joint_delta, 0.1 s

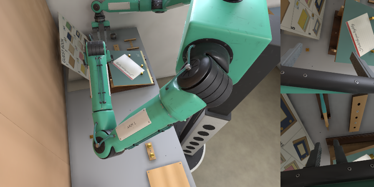R joints 40 32 -40 61 72 -89 70, 633 -305 114, -17 40 -90, -86 -50 -6, 28. L joints 38 23 -55 112 45 -86 5, 516 2 257, 21 -37 -91, -87 -50 0, 110. Torso joints 854. Base. Camera 178 578 1019, 10 -52 -85, -97 -26 4

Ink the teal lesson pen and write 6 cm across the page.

R520469485412486500466500 L500500500501500500500500 B500500500
